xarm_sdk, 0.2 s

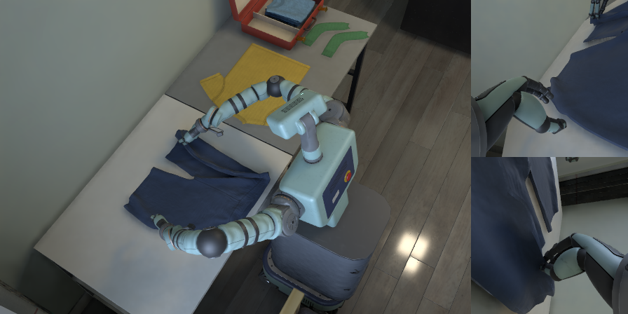R 670 28 178, 58 0 -81, 19 97 14, 0, tips 15 35 102, 18 47 105, 3 46 104. L 503 413 214, 25 -6 -97, -93 26 -25, 43, tips 13 -11 104, 18 -67 105, 3 -68 105. Base. Camera -220 842 1955, 31 -41 -86, -85 -53 -6
right.set_servo_cartesian([669.7, 28.2, 178.4, 170.3, 34.6, 163.5])
right.set_gripper_position(0)
right.move_thumb(14.9, 35.2, 102.5)
right.move_index(18.4, 47.2, 105.0)
right.move_middle(2.7, 46.0, 104.4)
left.set_servo_cartesian([503.0, 413.3, 213.8, -165.3, 0.3, -105.2])
left.set_gripper_position(458)
left.move_thumb(12.6, -11.3, 104.3)
left.move_index(17.8, -67.1, 105.4)
left.move_middle(3.3, -67.5, 105.1)
base.move(0.0, 0.0, 0.0)

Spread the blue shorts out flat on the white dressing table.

right.set_servo_cartesian([669.1, 13.9, 193.7, 170.3, 34.5, 163.5])
right.move_thumb(17.1, 61.5, 88.4)
right.move_index(16.4, 25.2, 94.0)
right.move_middle(3.7, 36.2, 99.4)
left.set_gripper_position(461)
left.move_thumb(12.7, -10.6, 104.3)
left.move_index(17.8, -67.3, 105.4)
left.move_middle(3.4, -67.3, 105.1)
